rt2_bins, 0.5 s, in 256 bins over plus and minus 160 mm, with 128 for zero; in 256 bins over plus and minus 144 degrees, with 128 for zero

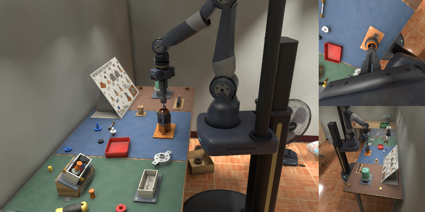R 325 -109 218, 0 -1 -100, -82 -57 0, 7. Base. Camera 344 1082 668, 0 -92 -40, -100 2 -5

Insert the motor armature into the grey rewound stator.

0 128 128 118 128 128 128 255 128 128 128
